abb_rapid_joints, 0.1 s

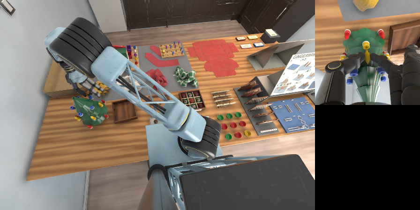R joints -57 53 -12 71 24 76 136, 491 619 962, -37 -6 -93, -12 -99 11, 9, tips 0 -18 175, 30 103 173, 0 15 177, -30 101 174. Torso joints 525. Base. Camera 1 194 1655, 43 -7 -90, -15 -99 0
MoveAbsJ [-56.6,52.6,-11.9,71.4,23.9,75.6,136.3], vmax, fine, tool0;
g_MoveTo 9.4;
Set_thumb [0.0,-17.7,175.2];
Set_index [30.3,103.3,173.2];
Set_middle [0.0,15.0,177.2];
Set_ring [-30.3,100.7,174.1];
Set_torso [525.5];
Set_base [0.0,0.0,0.0];

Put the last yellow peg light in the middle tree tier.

MoveAbsJ [-56.5,53.4,-11.8,71.6,24.0,74.8,136.1], vmax, fine, tool0;
g_MoveTo 0.0;
Set_thumb [0.0,-9.4,172.3];
Set_index [30.3,109.0,169.1];
Set_middle [0.0,2.5,172.5];
Set_ring [-30.3,100.4,174.3];
Set_base [0.1,0.0,0.0];
